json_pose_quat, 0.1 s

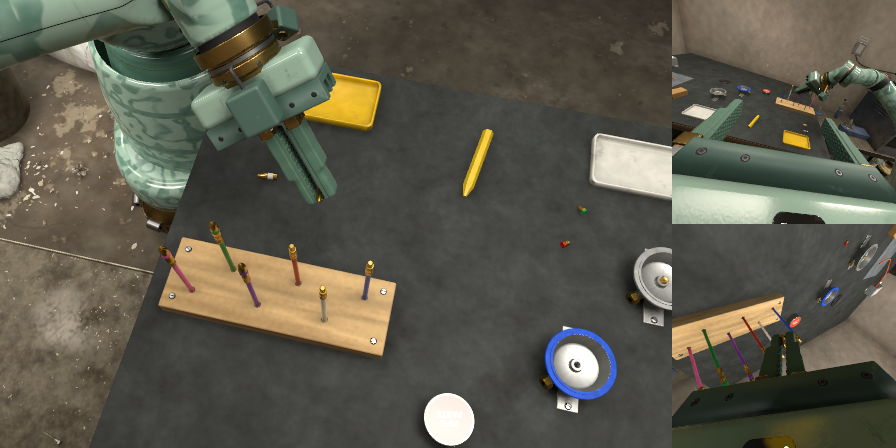R 651 -99 140, 72 3 -69, 39 81 45, 7. L 455 259 241, 67 -74 -10, -74 -67 6, 110. Camera 861 -238 627, -32 24 -92, 60 80 0
{"right": {"position": [0.651, -0.099, 0.140], "rotation": [0.371, 0.280, 0.875, 0.136], "gripper": 0.007}, "left": {"position": [0.455, 0.259, 0.241], "rotation": [0.292, 0.686, -0.280, 0.605], "gripper": 0.110}}

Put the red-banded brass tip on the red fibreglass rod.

{"right": {"position": [0.653, -0.128, 0.158], "rotation": [0.533, 0.135, 0.828, 0.111], "gripper": 0.005}, "left": {"rotation": [0.291, 0.687, -0.279, 0.604]}}
